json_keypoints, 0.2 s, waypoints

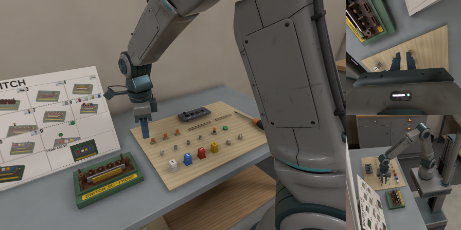R 496 129 927, -1 -1 -100, 95 -31 0, 16. Camera 14 280 1270, 77 -41 -49, -49 -87 -4
{"arm": {"points": [497.1, 129.4, 1046.9, 479.2, 134.2, 927.0, 513.5, 123.2, 926.8]}}

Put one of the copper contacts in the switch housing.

{"arm": {"points": [506.7, 111.2, 1039.3, 489.0, 113.7, 919.3, 524.6, 108.4, 919.3]}}
